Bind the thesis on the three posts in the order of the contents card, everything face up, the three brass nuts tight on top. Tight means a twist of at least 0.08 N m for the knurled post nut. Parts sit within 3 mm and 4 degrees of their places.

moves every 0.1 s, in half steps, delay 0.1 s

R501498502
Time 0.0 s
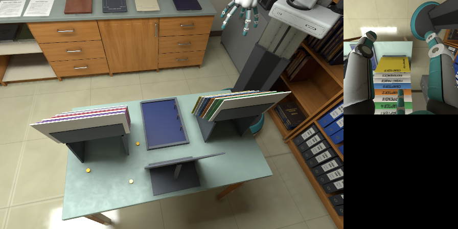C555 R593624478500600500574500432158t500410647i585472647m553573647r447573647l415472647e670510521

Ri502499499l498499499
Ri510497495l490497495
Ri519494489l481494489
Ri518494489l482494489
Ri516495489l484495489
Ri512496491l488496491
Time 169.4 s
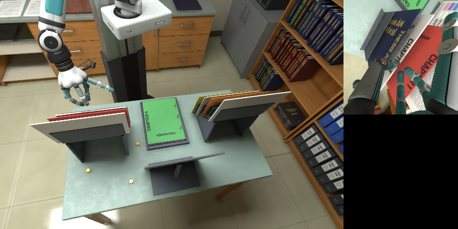C555 R420661372525592470494470405018t500483646i613464629m510514647r490514647l393466635e434529455

R467462462481478519500
R474470471484482516500
R482478478489488512500
R492488490494494506500
R497494499
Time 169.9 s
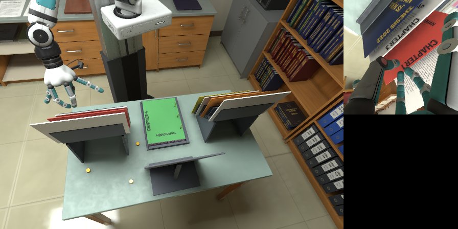C555 R414654364518591462512459409018t500483646i613464629m510514647r490514647l393466635e434529456

R499498503500500500500
R501498502
hold
hold
hold
R501516508
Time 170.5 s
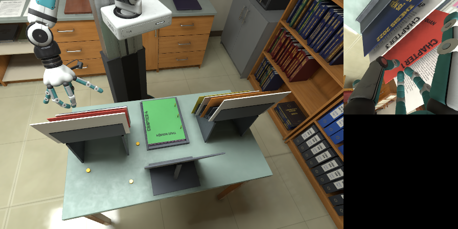C555 R413654364518591462512460409018t500483646i613464629m510514647r490514647l393466635e434529456

R498536513
R497550516
R499556515
R500556513
R499550511
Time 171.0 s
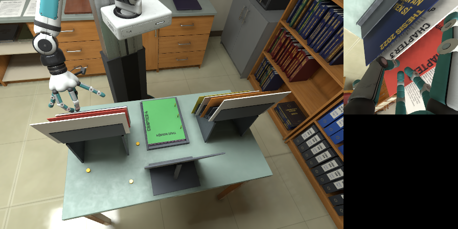C555 R413667367519591462512460409018t500483646i613464629m510514647r490514647l393466635e431533451

R499540509
R499532509
R499524509
R501518508
R500510506
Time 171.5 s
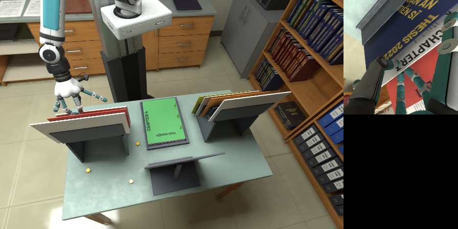C555 R413676369519591462512460409018t500483646i613464629m510514647r490514647l393466635e428537446

hold
R501498502
Rt500501501m499498500r501498500l494498495
Rt500504501m497495500r503496500
Rt500505500
Rt500506499m496495499r504495499
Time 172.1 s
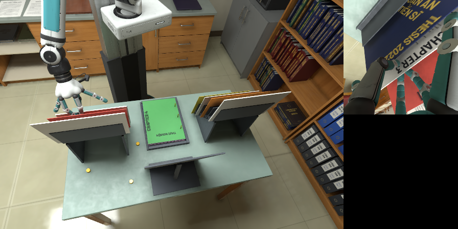C555 R413676369518591462512460409013t500485647i613464629m508512647r491512647l390464632e428537446

Rt500506499m496494499r504495499
Rt500502500r504495500
Rt500505497i499500501m497495497r503496497
Rt500513491i495501505m492489491r508490491l501500501
Rt500521485i494502505m488484486r512484486l504501504
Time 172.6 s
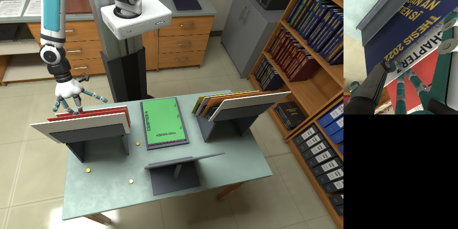C555 R413676369518591462512460409006t500489647i613464629m507508648r493509648l389464631e428537446

Rt500521485i494502505m487484486r512484486l507502506
Ri494502505m487483486l507502506
Ri494502505r512484486l507502505
Ri494502505l505502504
Ri494502504
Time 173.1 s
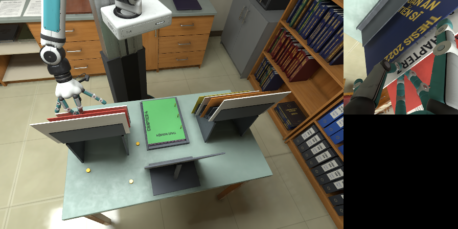C555 R413677369518591462512460409003t500491645i604466637m506507647r494508646l397466637e428537446

Rr512484487l504501503
Rl502500501
Ri496501502
Ri495502503
R501496502
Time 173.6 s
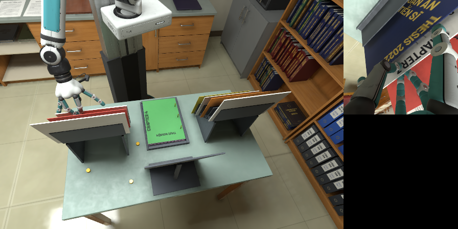C555 R413677369518591462512460409003t500491645i597469642m506507647r494508646l403468642e428537446

Ri496501502
hold
hold
R503476495507498502500i498501501
R505452490514498504500
R512424486518498505500
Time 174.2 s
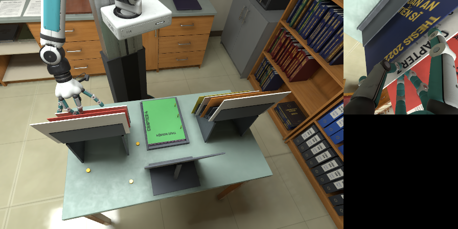C555 R413674368518592466513463408002t500491645i591470644m506507647r494508646l404469643e430535447

R521404487520498504500
R532394489513498502500
R544394494i499500500m486484486
R549396497
R549398497
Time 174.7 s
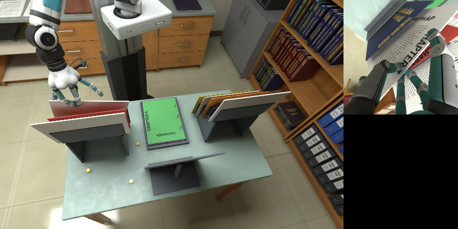C555 R421649365516596476515474405002t500492645i590471645m506507647r495507646l404469643e440526458

R549398495
R549398495
R547402495m485485486
R544410498502502499500
R541432510508506498500
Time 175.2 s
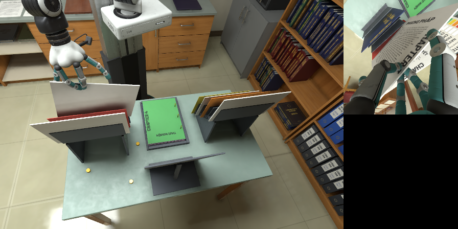C555 R434622363516596476515474405001t500492645i589471645m506506646r495507645l404469643e447521469

R536460526511508494500r510486489
R533490544516514493500
R530512560522520491500
R530524566527522491500
R528528567529524491500
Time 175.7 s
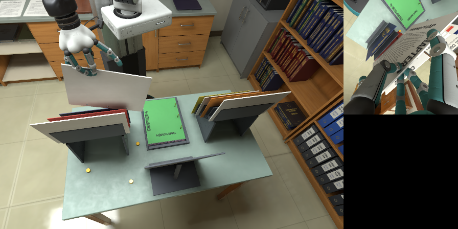C555 R443617372518597486503486401001t500492645i589471645m506506646r495506645l404469643e449519474

R527534563529524491500
R525538557529524491500
R522544549529526491500
R521548544528526489500
R517552539525526488500t500520486m485486486r511488489
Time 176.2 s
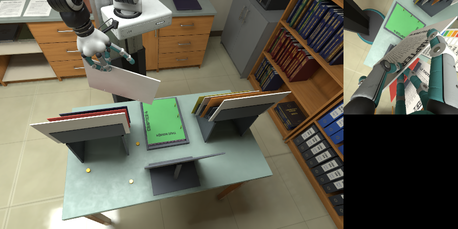C555 R451629389526596509477515404001t500491645i589471645m506506646r495506645l404468643e449520471

R515554533525526488500
R514558529525526488500
R513560527523526486500
R512560525522526482500
R512560525519526481500m485487487r511486488
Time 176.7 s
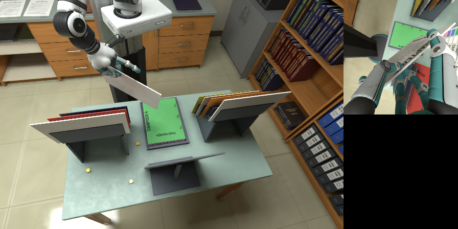C555 R456644398541589522459539418001t500491645i589471645m506506646r495506645l404468643e445525460

R512562523519526481500
R512562523518526479500
R512562523518528477500
R510560524516528478500
R511560526513526477500m488485487
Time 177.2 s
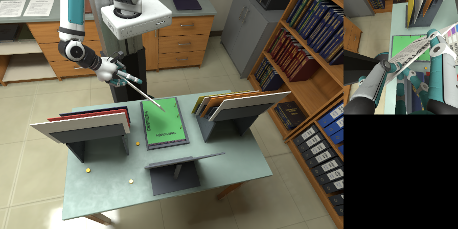C555 R460661403562575523450561439001t500491645i589471645m505506646r495506645l404468643e437534446

R511560526511526475500
R511562526511526475500
R511560526510526474500
R512560525508526474500
R512560523507528475500
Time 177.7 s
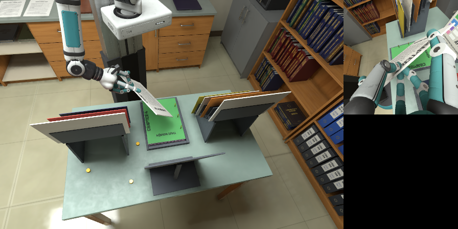C555 R464678409582556513454578458001t500491646i589471645m506506646r495506645l404468643e426550434

R512560523507528475500
R512558525506528473500
R512558525508526472500
R512558523508526474500
R512558523507528475500
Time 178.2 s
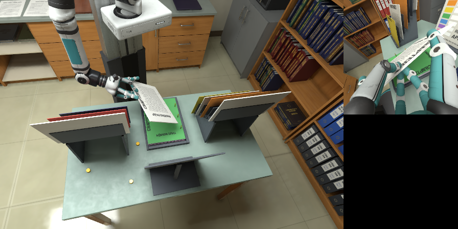C555 R468694414594534494465590475001t500490646i589471645m506506646r495506645l404468643e412574426

R514554523507526477500
R513542519505520482500
R509528514502514487500
R504514507502508493500
R501502504
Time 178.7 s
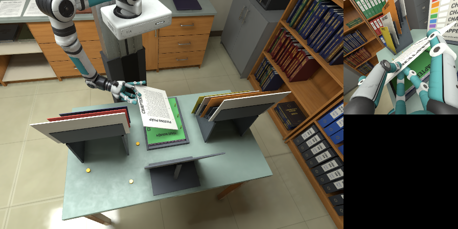C555 R470705418595519477477596485001t500490646i589471645m506505646r495506645l404468643e405592425

R501498502499500498500
hold
hold
R512494492499502498500
R526492483501502497500
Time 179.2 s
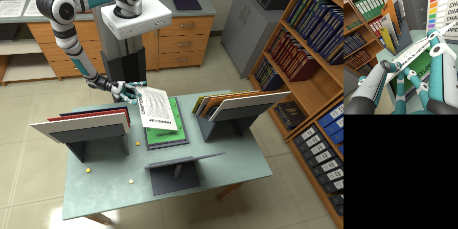C555 R471706418595519476477596485001t500490646i589471645m506505646r495506645l404468643e406592424

R538492475504504499500
R544492475
R541494484
R533498498499502498500
R518498505
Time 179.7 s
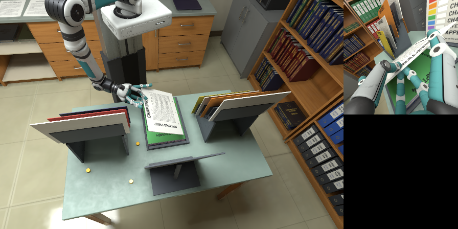C555 R481704412595519475477597488001t500490646i589471645m506505646r495506645l404468643e417591418

R506498504
hold
Rr511485487
hold
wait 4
R503506503
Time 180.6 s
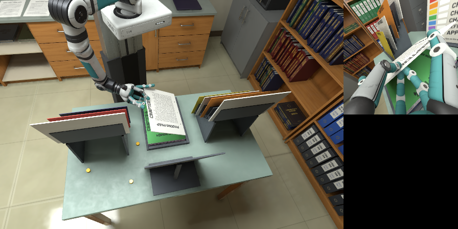C555 R482704412595519474477597488001t500490646i589471645m506505646r495506645l404468643e418592418

R506512504
R506510504
R505506503
R503506501
R503506501501502497500
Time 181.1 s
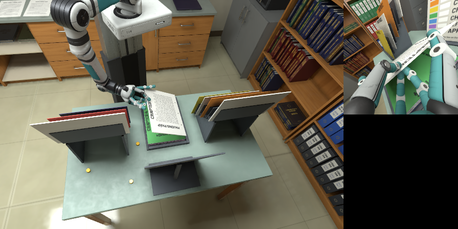C555 R484707413595519474477597488001t500490646i589471645m506505646r495506645l404468643e419595417

R501504504
R501504504
R501504502500500500500
R501506502502500499500
R496514501504500499500t501521486r511484487
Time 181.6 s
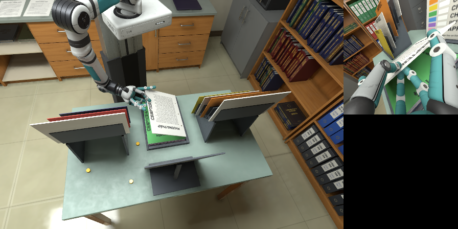C555 R484709413595519474478597490001t500490646i589471645m506505646r495506645l404468643e419596417

R492522501506500500500t501521486r511486488
R492526501507500502500t501520486
R492528501507500502500t501520486
R492532501508502504500t501520486
R494534500508502506500t501520486
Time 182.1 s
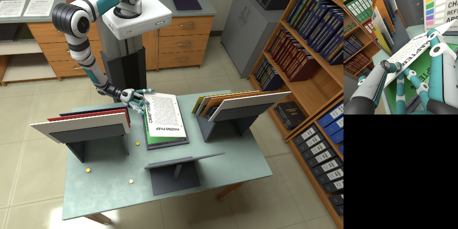C555 R481717412594522474476597497001t500491646i589471645m506506646r495506645l404468642e417602417

R496538501511502507500t501519486m487485486
R497542503511502509500
R499542503509502510500
R499536503507502508500t501518488m488483485
R501520502504502505500r512485487
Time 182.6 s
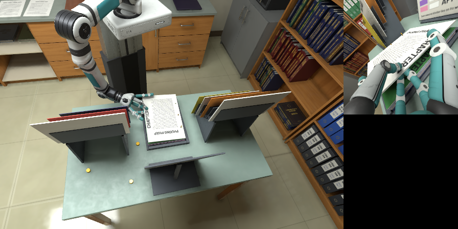C555 R480728412592530475470595506001t500492645i589471645m506507646r495507645l404468642e417608417

hold
R501498502501500502500
R501498502501500502500
Rt501517489m486483485r512484486
R501498502501500502500
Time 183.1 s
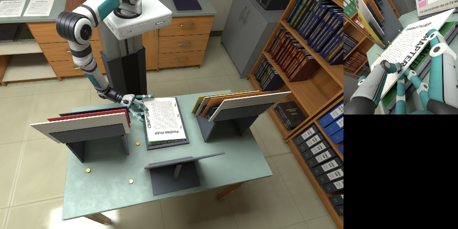C555 R480729412591532475469595507001t500492645i589471645m506506646r495507645l404468642e418608417

R501498502502500508500
R501500502504502513500
R501500502506502517500
R501500502505500522500
R501502504505500522500t501516489m486482484r512483485
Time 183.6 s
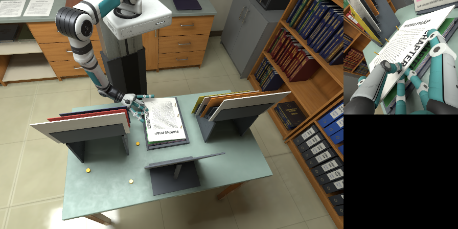C555 R480730412587544476457590511001t500492645i589471645m506507646r495508646l404468642e421601416

R501502504507502521500
R501500502506502519500t501515490r512482484
R503500501505500515500t501511493m489485488r510486489l497500498
R501500502503500510500t500504498m496495496r504495496l499500499
Rt500499500m500499500r500499500l500499500
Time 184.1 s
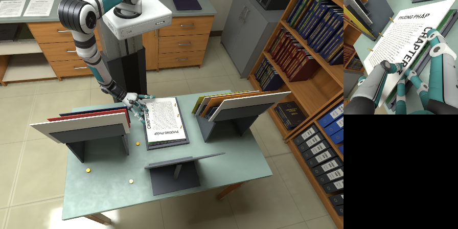C555 R480731412579557478445582515003t500493644i589471645m507508647r495509646l405469643e426594414

Rm500500499r500499499l499499499
Rt500498500m500499499r500499499
hold
Rt500496501i503499499m501501499r498501499l495499497
Rt500493501i510497495m503504499r496503499l493498496
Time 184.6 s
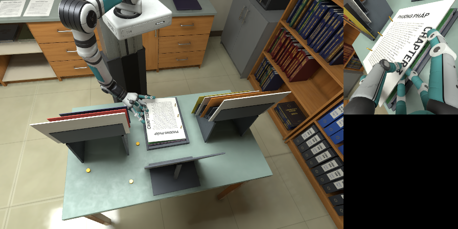C555 R480731412579557478445582515007t500491644i589471645m508510648r494511647l407469644e426594414

Rt500492501i515495491m503504498r496503499l489497493
Rt500496501i513496492m502504499r495504500l487496490
Ri512496491m500502500l491498493
Rt500500501i509497493m500500501r496504502
Rl496499497
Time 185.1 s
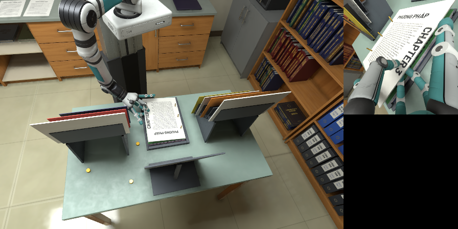C555 R480730412579557478445582515017t500483646i608465634m510514646r491512644l395466636e426593414

Rr496505503
Ri502499498l496499497
R497500505r496505503l496499497
R485500513i501500499r496505503l496499496
R471498522i501500499l496498496
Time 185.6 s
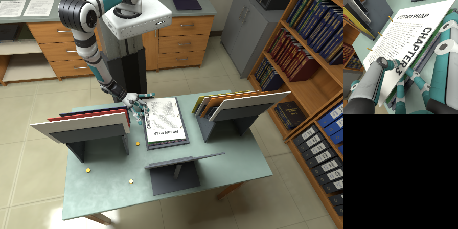C555 R479730413579558478445582515018t500483647i612463630m511514647r489513646l391465633e425593415

R461498528
R458496526
R466486524r500501501l497499497
R476474518r502498499
R495464512499496503500r503497498
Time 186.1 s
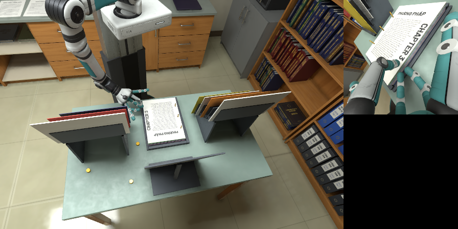C555 R469728419579557478445582515021t500483647i613463629m511514647r487518649l389464631e413591420

R512456505497490505500r503496498
R529452499494482508500
R538454494492474513500
R546454491490470516500
R550452492490468516500
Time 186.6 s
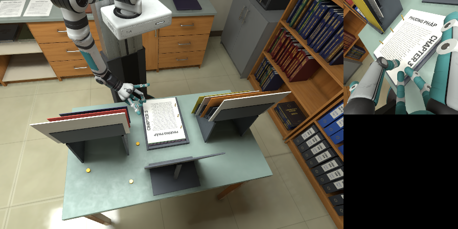C555 R477716419576564489436577500018t500483647i613463629m511514647r490514647l389464631e427574419

R550452492489466516500
R551452494489466516500
R553452493489468516500
R553454493489470518500
R554454493489468518500
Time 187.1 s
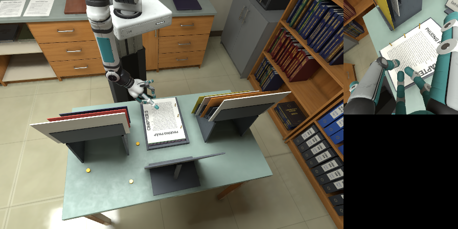C555 R491704416565575503428563471018t500483647i613463629m511514647r490514647l389464631e450555424

R557456494489468518500
R559456493487470519500
R559456495485470520500
R561458495485470518500
R563462494485472518500
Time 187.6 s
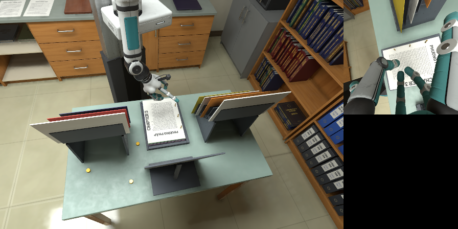C555 R506693415549587510431545444018t500483647i613463629m511514647r490514647l389464631e468541438

R564464496483472518500
R565464498482472516500
R566464497480472515500
R568466497480472515500
R568470497480472515500
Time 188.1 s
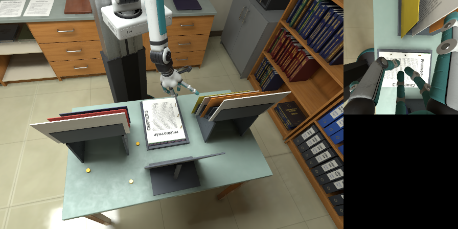C555 R524684413532595505443523421018t500483647i613463629m511514647r490514647l389464631e481534451

R568470497477472514500
R570472500477472512500
R570472500476472510500
R570476500475472508500
R570476500475472506500
